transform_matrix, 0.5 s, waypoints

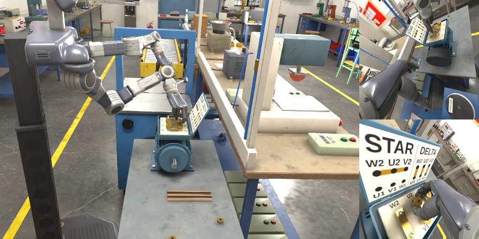R 551 -91 994, 0 1 -100, 24 -97 -1, 27, tips 15 26 124, 24 67 125, 6 68 126, -10 42 56, -22 42 51. L 593 300 1092, 0 0 -100, -34 94 0, 96, tips 15 12 123, 21 -106 124, 4 -106 125, -13 -107 122, -28 -104 102. Base. Camera 10 -1350 1631, 36 83 -42, 93 -37 5
right matrix: 0.970 0.242 -0.002 0.551 0.242 -0.970 0.008 -0.091 0.000 -0.008 -1.000 0.994; gripper: 0.027; thumb: 0.015 0.026 0.124; index: 0.024 0.067 0.125; middle: 0.006 0.068 0.126; ring: -0.010 0.042 0.056; little: -0.022 0.042 0.051
left matrix: -0.939 -0.343 -0.001 0.593 -0.343 0.939 0.001 0.300 0.001 0.002 -1.000 1.092; gripper: 0.096; thumb: 0.015 0.012 0.123; index: 0.021 -0.106 0.124; middle: 0.004 -0.106 0.125; ring: -0.013 -0.107 0.122; little: -0.028 -0.104 0.102
base: 0.000 0.000 0.000

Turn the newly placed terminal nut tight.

right matrix: 0.139 0.990 -0.013 0.551 0.990 -0.139 0.002 -0.093 0.001 -0.013 -1.000 0.995; gripper: 0.030; thumb: 0.015 0.024 0.124; index: 0.024 0.069 0.125; middle: 0.006 0.069 0.125; ring: -0.010 0.041 0.062; little: -0.021 0.041 0.055
left matrix: -0.939 -0.343 -0.001 0.593 -0.343 0.939 0.002 0.300 0.000 0.002 -1.000 1.093
